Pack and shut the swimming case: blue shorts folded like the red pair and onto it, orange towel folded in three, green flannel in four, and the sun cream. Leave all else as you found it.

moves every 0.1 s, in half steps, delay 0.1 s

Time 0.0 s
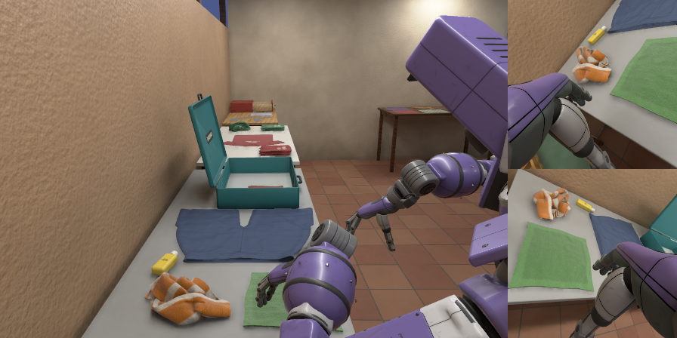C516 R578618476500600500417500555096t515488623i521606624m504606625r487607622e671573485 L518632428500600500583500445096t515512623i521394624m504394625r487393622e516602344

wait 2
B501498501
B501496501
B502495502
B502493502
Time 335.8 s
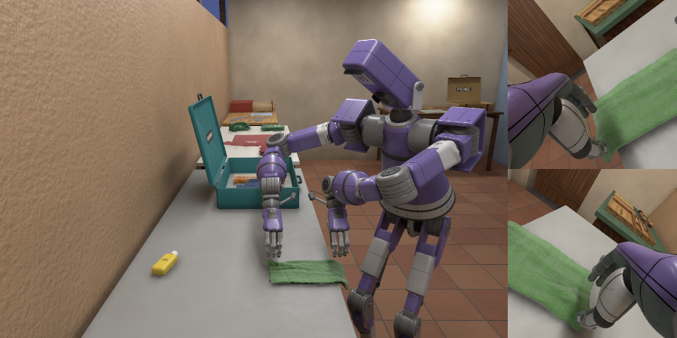C516 R517652529500599489498489401049t515515624i521579626m504579625r487579622e525585629 L566652528500599490502510599048t515485625i521422626m504421626r487421622e600585497

hold
hold
L505494489500514500500t500501500i500499500m500499500r500499500e511496483
L509488478500530500500t500502500e523492462
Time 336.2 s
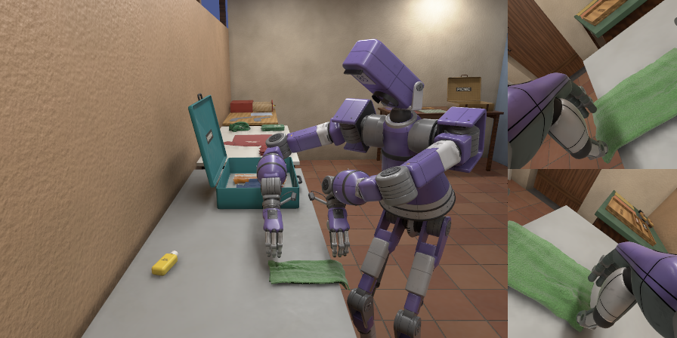C516 R517652529500599489498489401049t515515624i521579626m504579625r487579622e525585629 L566652528500599490504510599048t515485625i521422626m504421626r487421622e600585497

R500500500 L510488471500536500500i500498500m500498500r500498500e529490454
L511488474500536500500e528484456
L510488476500538500500t500502500i500498500m500498500r500498500e527472458
L509490478500536500500i500498500e524466460
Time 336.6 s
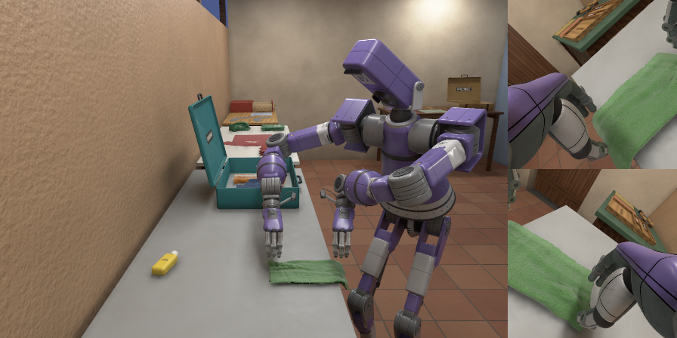C516 R517652529500599489498489401049t515515624i521579626m504579625r487579622e525585629 L568649522497599490530510595052t515486625i521420626m504419626r487419622e606583488

L511492478500534500500t500502500e525464463
L512494481500534500500t500502500i500498500m500498500r500498500
L512494481500536500500
L512496484500536500500t500502500i500498500m500498500r500498500
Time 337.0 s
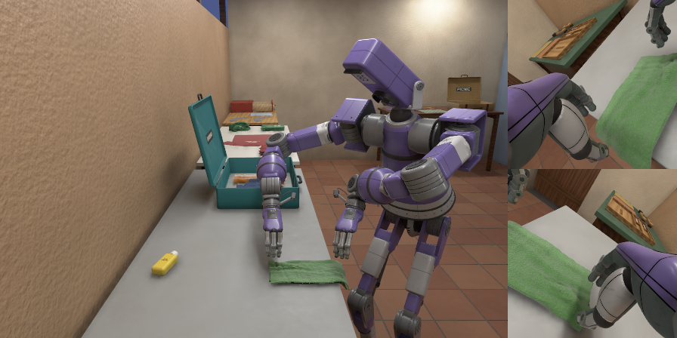C516 R517652529500599489498489401049t515515624i521579626m504579625r487579622e525585629 L570647518495599491554510584056t515489625i521418626m504418626r487417622e611575480

L512496486500536500500
L512498488501536503500t500502500i500498500m500498500r500498500e532468471
L513500491500536504500e530470475
L514500494497536505500t501502500i500498500m500498500r500498500e535480475
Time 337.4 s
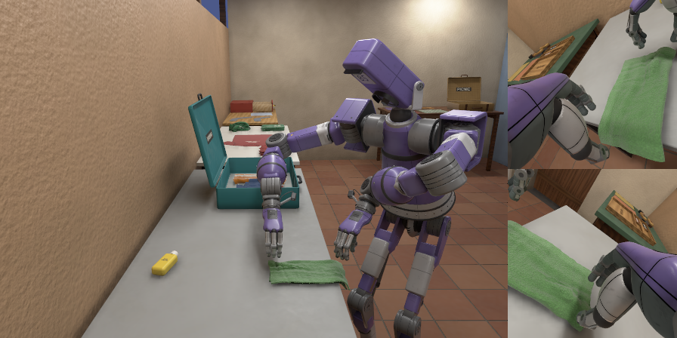C516 R517652529500599489498489401049t515515624i521579626m504579625r487579622e525585629 L573647515491599493575511566060t514491625i521416626m504416626r487415622e618569473

L514502494497534505500e545496473
L514504494499534506500t500502500i500498500m500498500r500498500e555506469
L514504494499534506500t500502500e562512468
L514504494498536508500t500503500i500498500m500498500r500498500e568512471
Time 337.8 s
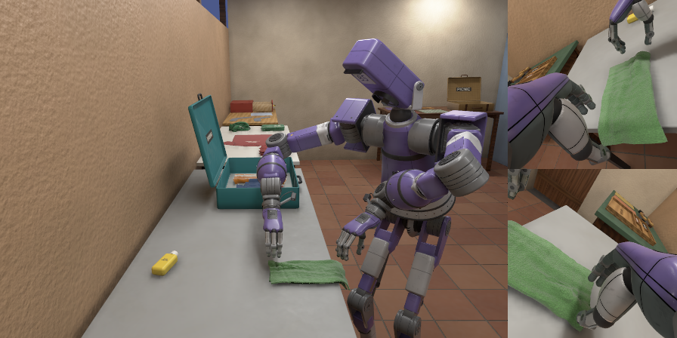C516 R517652529500599489498489401049t515515624i521579626m504579625r487579622e525585629 L575647514485599494589516544064t515492625i521414626m504414626r487413622e627567467

L513504495498534508500t500502500e569512474
L513506495499534506500t500502500i500498500m500498500r500498500e571514477
L513506495497534505500e572512480
L513506497498534508500t500502500i500498500m500498500r500498500e570512485
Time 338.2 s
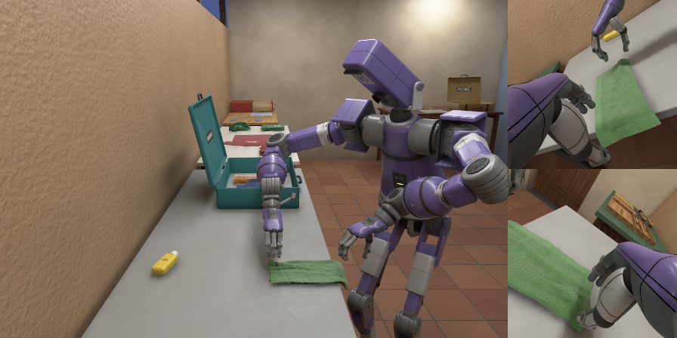C516 R517652529500599489498489401049t515515624i521579626m504579625r487579622e525585629 L578648513480598497595520522067t515495625i521412626m504412626r487411622e642570461

L510506498498530513500e567520491
L510508498498524517500t500502500i500498500m500498500r500498500e572534495
L511510501499514524500e582558505
L513512502500504531500e586574516
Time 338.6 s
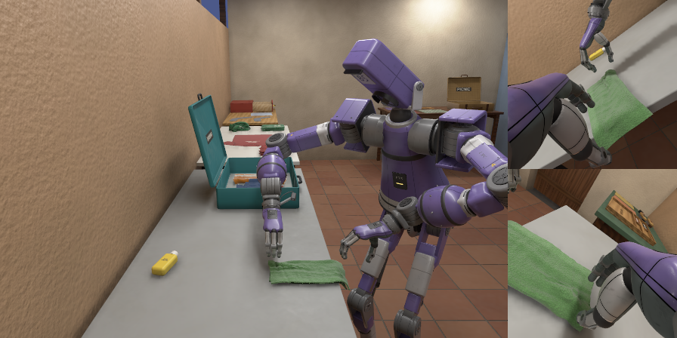C516 R517652529500599489498489401049t515515624i521579626m504579625r487579622e525585629 L580649513469595500595531498072t515497625i521409626m504410626r487409622e657574459

L513516502500500536500
L513518502502500537500t500501500i500499500m500499500r500499500
L514522503501500538500
L513524504501500538500t500502500m500499500r500499500
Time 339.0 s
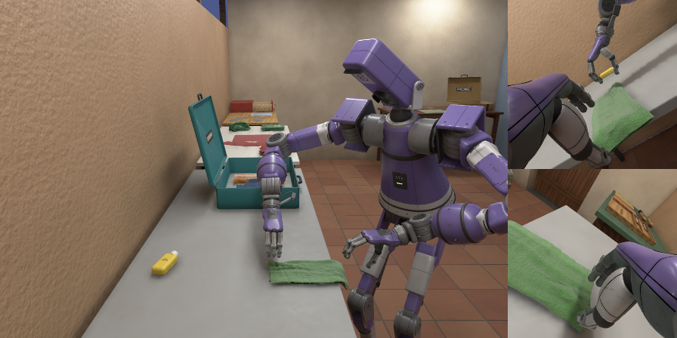C516 R517652529500599489498489401049t515515624i521579626m504579625r487579622e525585629 L582652513446584501584554498074t515497625i521409626m504409626r487408622e673589463

L513526506499500538500
L512528508499500538500i500499500m500498500r500499500
L512528508501500538500
L511530510502500537500t500501500i500499500r500499500
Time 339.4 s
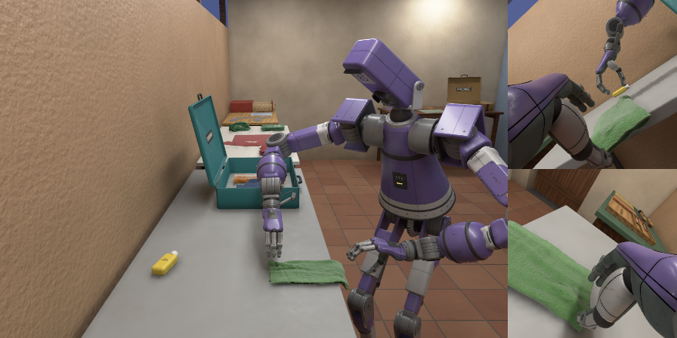C516 R517652529500599489498489401049t515515624i521579626m504579625r487579622e525585629 L584657514427569501569573498076t515499625i521408626m504408626r487407622e679600469

L513532511500500536500
L511532510500500536500t500501500i500499500r500498500e467550531
L511536510500500536500
L508534511501500534500
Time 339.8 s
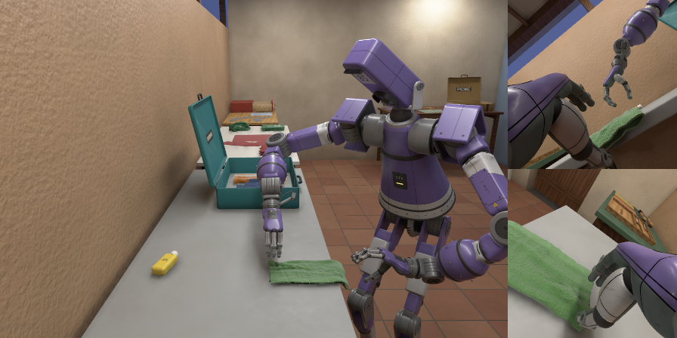C516 R517652529500599489498489401049t515515624i521579626m504579625r487579622e525585629 L586664516410543502543590499078t515500625i521407626m504407626r487406622e675610475

L505520507501500521500
L501506503499500506500
hold
hold
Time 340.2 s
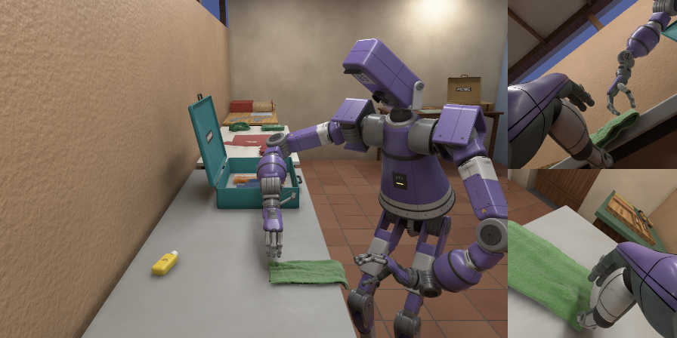C516 R517652529500599489498489401049t515515624i521579626m504579625r487579622e525585629 L587667518405531503531595499079t515500625i521407626m504407626r487405622e670618482

R509504491503500499500t500503500i500497500m500497500r500497500
R518506482t501507499i500496499m500498499r500495500
R521506479503500499500t500503500i500497500m500498500r500498500
R523508480504500502500t500504500i500495500m500495500r500494500e495506478
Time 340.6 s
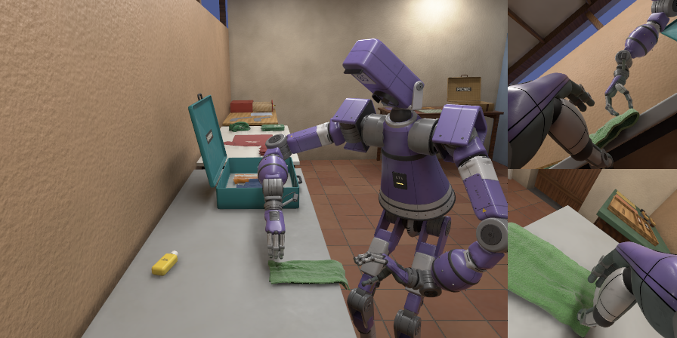C516 R519653527500600490498490400042t515519624i521576625m504577625r487576622e525586627 L587667518405532502532595499079t515500625i521407626m504407626r487405622e670618481

R523508480504500502500t500503500
R523508480503500499500t500504500i500495500m500495500r500494500
R523510480503500499500t500504500i500495500m500495500r500495500
R522512482t500503500i500495500m500495500r500494500
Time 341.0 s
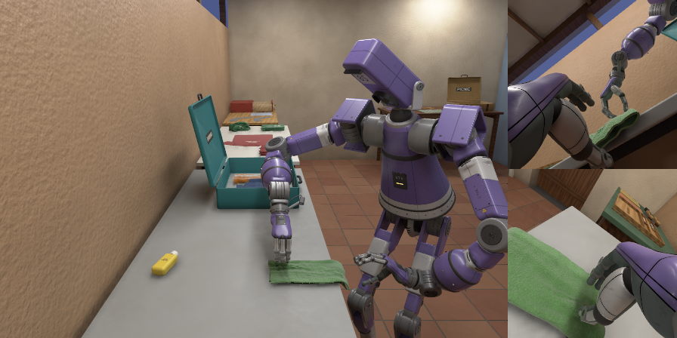C516 R524654523500600493498493400034t515522624i521570625m504571625r487570622e524588623 L587667518405532502532595499079t515500625i521407626m504407626r487405622e670618481

R520512486503500499500t500504500i500495500m500495500r500495500
R520512487503500499500t500504500i500495500m500495500r500495500
R518514491t500504500i500496500m500495500
R515514492t500504500i500495500m500495500r500496499
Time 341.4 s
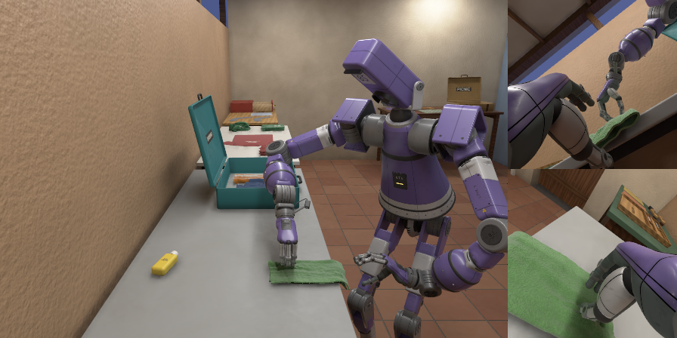C516 R528657520501600494498494400024t515526624i521565626m504566625r487564622e525591619 L587667518405532502532595499079t515500625i521407626m504407626r487405622e670618481

R514514494t500504500m500496500
R513516495t500504500i500496500m500496500r500497500
R511518496t500504500
R508516497t499504500
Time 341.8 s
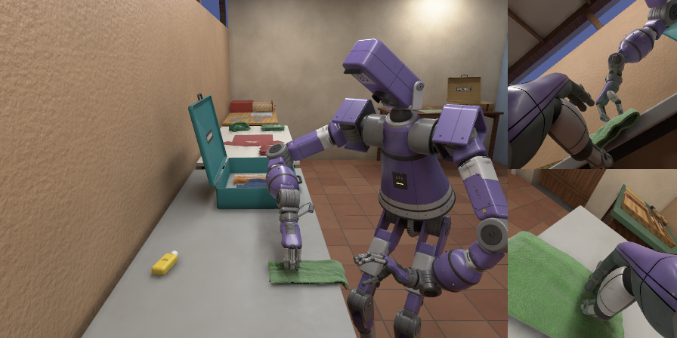C516 R532660518500600495498495400013t516531624i521559626m504560625r487560622e526593617 L587667518405532502532595499079t515500625i521407626m504407626r487405622e670618481

R504514500t500508498i500495498m500498499
R502514501t500501500i500500499m500499500
R500514500t500500501i500501500
R499512502t500498501m500501501
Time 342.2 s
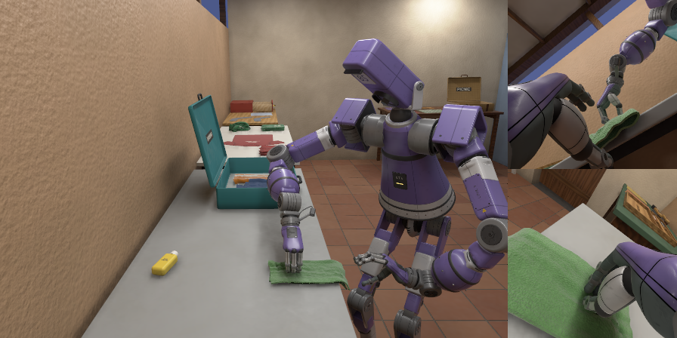C516 R532664518500600495498495400006t515536624i521557624m504558625r487559622e526595616 L587667518405532502532595499079t515500625i521407626m504407626r487405622e670618481

R501506507m499500500r500498500
R500504513t500505499i500498500m500498500r500493500
R499504515t500506498i500497499m500497499
R499502515t500503499
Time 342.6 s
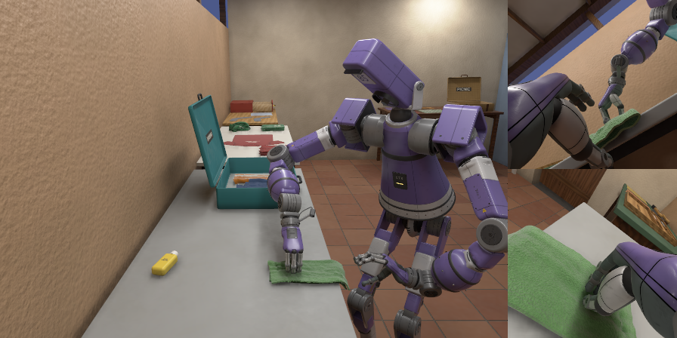C516 R533664520500600494498494400003t516539624i521557625m504557625r487555622e527596617 L587667518405532502532595499079t515500625i521407626m504407626r487405622e670618481

R499502515i500499500
R500502513t500498500m500499500
R500502509t500498501i500501500
Rt500497501i500501500
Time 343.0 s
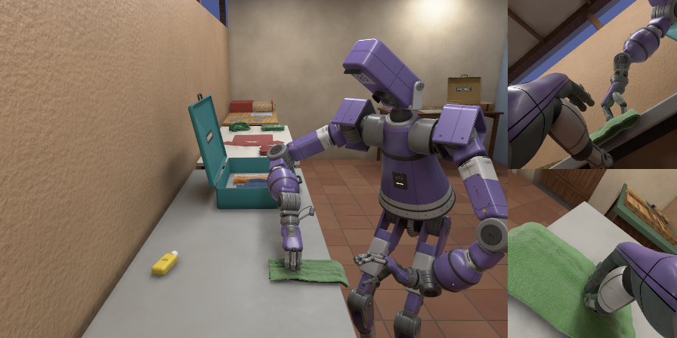C516 R533664522500600494498494400000t515541623i521556625m504556625r487552622e527595620 L587667518405532502532595499079t515500625i521407626m504407626r487405622e670618481

hold
hold
R500490500t500497501i500501501m500501500 L493502501t500499500i499499500r500501500
R500478500t500496501i500503501m500502500r500504500 L483502503t500491501i499503501m501503500r500502500
R499470502t500494501i500504500m500504500r500507500 L479502503t500499500i500499500m501500500
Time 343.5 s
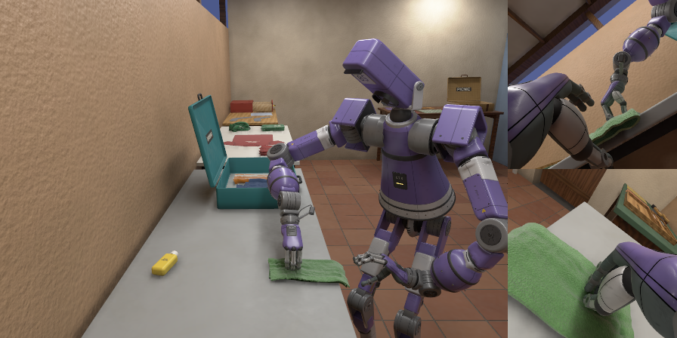C516 R533663523500600495498495400003t515538624i521557625m504556625r487552622e527594620 L586667518405532502532595499078t515500625i521406626m504407626r487406622e670618481

R499468502i500503500r500508500 L479502503t500491500i500505500m500503499r500503500
R499468502500502500500t500496500i500503500m500504500r500507500 L479502503t500502499i500497499m500501500r500501500
R498468504500504500500 L479502503t500500499i500501499m500502500r500503500
R494470508497508501500t500496500i500504500m500504500r500504500 L481502502t500500499i500498499
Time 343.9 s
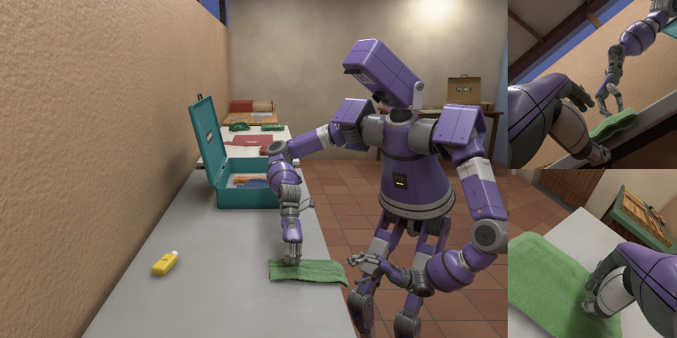C516 R532656523500600495497495400013t515533624i521561625m504561625r487562622e526592622 L581668519405532502532595499071t515494625i521407626m504409625r487408622e667619483

R488472516495512502500i500503500 L482500500t500491500i500504500m500503500r500503500
R483472521493512501500t500496500i500504500m500504500r500503500 L482500500t500500501i500502500m500502500
R481476524496512500500 L484502501t500498500i500503500r500502500
R480478523496510500500t500497500i500503500m500503500r500503500 L486502502t500503500i500503500m500501500
